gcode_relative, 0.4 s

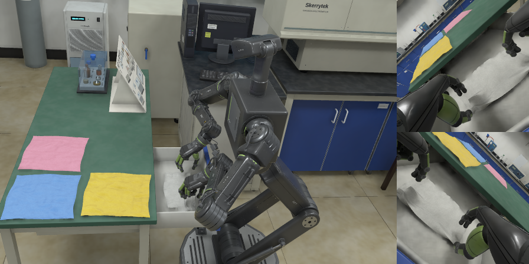R 247 -107 738, -1 0 -100, 99 14 -1, 41, tips 15 19 124, 24 75 125, 6 75 125, -10 40 66, -21 39 60. L 250 89 746, 1 -2 -100, -100 9 -1, 41, tips 15 -19 124, 24 -75 126, 6 -75 126, -10 -41 66, -21 -39 60. Base. Camera 494 1369 1918, -16 -82 -55, -99 13 9

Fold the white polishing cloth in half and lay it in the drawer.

T1 G91 G1 X0.5 Y-0.2 Z16.4 A0.0 B0.0 C0.0 S41.5
T2 G91 G1 X0.4 Y-0.3 Z16.6 A0.0 B0.0 C0.0 S41.3
